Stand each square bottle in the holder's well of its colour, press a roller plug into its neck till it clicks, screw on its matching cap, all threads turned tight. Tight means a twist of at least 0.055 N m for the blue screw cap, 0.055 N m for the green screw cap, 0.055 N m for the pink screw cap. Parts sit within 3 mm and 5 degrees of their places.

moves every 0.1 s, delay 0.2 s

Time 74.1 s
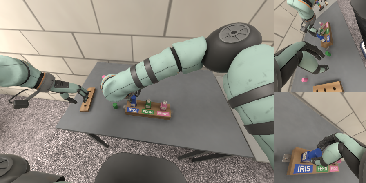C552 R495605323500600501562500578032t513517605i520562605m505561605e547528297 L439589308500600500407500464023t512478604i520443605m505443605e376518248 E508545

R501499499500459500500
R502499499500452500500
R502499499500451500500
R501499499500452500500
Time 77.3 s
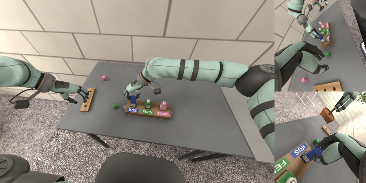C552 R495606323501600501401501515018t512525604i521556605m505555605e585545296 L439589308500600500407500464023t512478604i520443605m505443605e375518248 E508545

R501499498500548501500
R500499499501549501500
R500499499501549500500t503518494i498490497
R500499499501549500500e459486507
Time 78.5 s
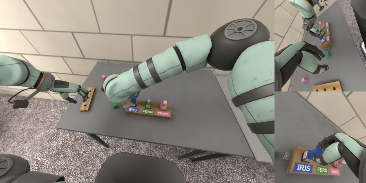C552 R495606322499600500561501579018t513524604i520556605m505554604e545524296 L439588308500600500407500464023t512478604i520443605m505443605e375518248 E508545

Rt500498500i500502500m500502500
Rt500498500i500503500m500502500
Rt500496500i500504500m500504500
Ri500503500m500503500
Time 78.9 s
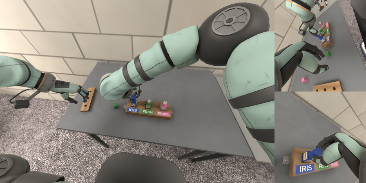C552 R495606323499600501571500570022t512522604i520557605m505556604e539520293 L439589308500600500407500464023t512478604i520443605m505443605e375518248 E508545

Ri500501500
Rt500498500m500501500
R501499499500495500500i500501500m500501500
R502499499500475500500m500502501
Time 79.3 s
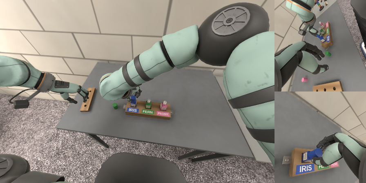C552 R495606323500600501571500570029t512519604i520561605m505560604e539520293 L439589308500600500407500464023t512478604i520443605m505443605e375518248 E508545

R502498500500456500500
R502498499500448500500
R501499499500446500500
R501499499500445500500
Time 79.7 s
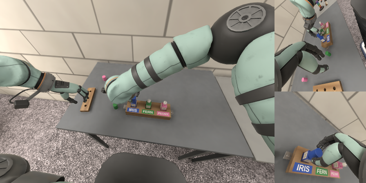C552 R495606323500600500533500594031t512518604i520562605m505562605e554523296 L439589308500600500407500464023t512478604i520443605m505443605e376518248 E508545

R501499499500446500500
R501498499501446501500e545514496
R501499499500447501500
R501499499500454500500e513492495
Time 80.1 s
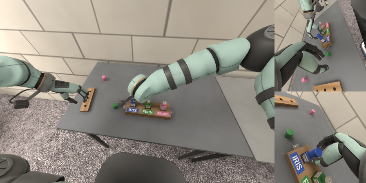C552 R495606322501600500462501593031t512517604i520562605m505562605e571530298 L439589308500600500407500464023t512478604i520443605m505443605e375518248 E508545

R501498499500461501500
R500497501500463501500e507513501
R500498502500460500500e516547504
R501499500500455500500
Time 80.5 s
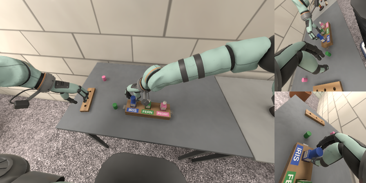C552 R495606322501600500411501546031t512517604i520562605m505562605e579528296 L439589308500600500407500464023t512478604i520443605m505443605e375518248 E508545

R502499498500450501500
R501498498500448501500t501501500m501498500
R499498498500460500500t501505500i500496500m501495500
R499498498500477500500
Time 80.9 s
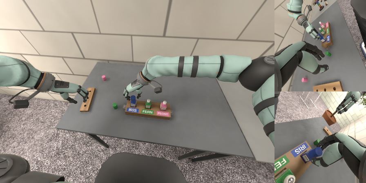C552 R495606323500600501404500471032t512517604i520562605m505562605e577551298 L439589308500600500407500464023t512478604i520443605m505443605e375518248 E508545

R501497498500490500500m500495500
R502498498t500503500i500497500m500496500
Ri500497501
Rt500499500i500501500m500499499
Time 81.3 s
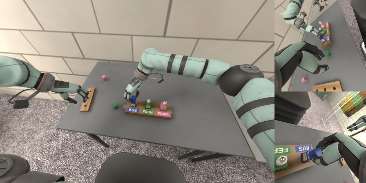C552 R495605323499600500418500443023t513522604i520558605m506557605e574553299 L439589308500600500407500464023t512478604i520443605m505443605e376518248 E508545

Rt500505499i500499500m499497499
Rt501511497i499497499m499494498
R501500499500506500500t501515496i499494499m499493498
R501501499500515500500m500493497
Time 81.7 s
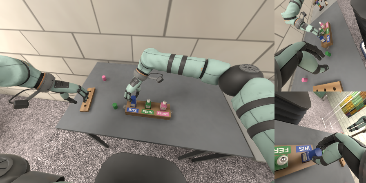C552 R495605322500600500418500443021t513522604i520557605m505555605e573553299 L439589308500600500407500464023t512478604i520443605m505443605e375518248 E508545

R502500499500529500500t501514496i500494498m500492497e520488496
R502500499500542500500t501515496i499493498m500491497
R501500499501547500500t501518495i499492498m500491497
R501500499501547500500t502518494m500490497
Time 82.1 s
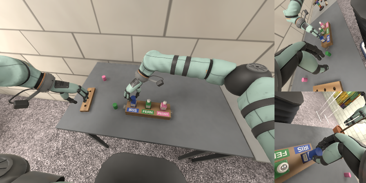C552 R495606323500600500404500473018t513524604i520556605m505554605e581548297 L439589308500600500407500464023t512478604i520443605m505443605e375518248 E508545

R501500499500544501500
R501500498499539501500e490468497
R501500497499537501500e494498501
R501500499500542501500t501516495m500491496
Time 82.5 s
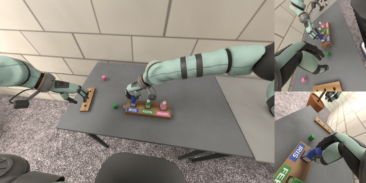C552 R495606323501600501406500533018t513525604i520556605m505554605e580532296 L439589308500600500407500464023t512478604i520443605m505443605e375518248 E508545

R501500499501547501500
R500499499501549500500t501514496i499493498m500491497
R499499499501550500500i499494498m499492497
R499499499501550500500t501513496e449485501
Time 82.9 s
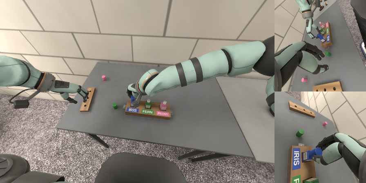C552 R495606322499600500450500587018t513525604i520556605m506555605e572531298 L439589308500600500407500464023t512478604i520443605m505443605e375518248 E508545

R500499499500549499500e445479496
R501499499500549499500e444478490
R501499499501547500500t501511497i499496499m500494498
R501499499501532500500t500504499i500498499m500498499
